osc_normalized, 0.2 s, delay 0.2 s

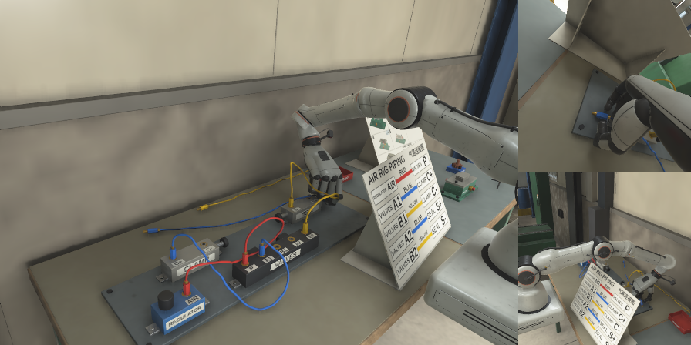R 657 -93 21, 1 7 -100, -98 21 1, 15, tips 24 40 155, 24 93 157, 9 61 105, -14 57 94, -30 56 84. Base. Camera 2 839 627, 66 -63 -42, -67 -74 5

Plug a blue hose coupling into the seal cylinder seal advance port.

[0.000, 0.000, 0.000, 0.000, 0.000, 0.000, 0.90, 0.000, 0.000, 0.000, 0.007, -0.021, 0.001, 0.000, 0.000, 0.000, 0.000, 0.000, 0.000, 0.000, 0.000, 0.000, 0.000, 0.000, 0.000]
